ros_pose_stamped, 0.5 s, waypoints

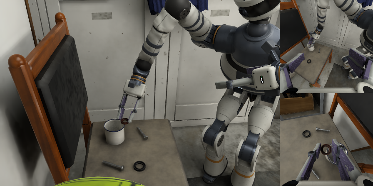R 501 -322 612, 65 11 -75, 33 -93 15, 32. L 441 48 872, -30 -82 -48, -94 35 -2, 120. Camera 1087 231 1187, -67 -55 -50, -63 78 0
right_pose: {position: {x: 0.5006, y: -0.3222, z: 0.6120}, orientation: {x: 0.918, y: 0.185, z: 0.351, w: 0.008}}
right_gripper: {position: 0.0322}
left_pose: {position: {x: 0.4410, y: 0.0484, z: 0.8724}, orientation: {x: 0.486, y: -0.709, z: 0.297, w: 0.415}}
left_gripper: {position: 0.1200}

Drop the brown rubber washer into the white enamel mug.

right_pose: {position: {x: 0.5132, y: -0.3709, z: 0.5946}, orientation: {x: 0.922, y: 0.148, z: 0.357, w: 0.026}}
right_gripper: {position: 0.0228}
left_pose: {position: {x: 0.4412, y: 0.0484, z: 0.8723}, orientation: {x: 0.486, y: -0.709, z: 0.296, w: 0.415}}
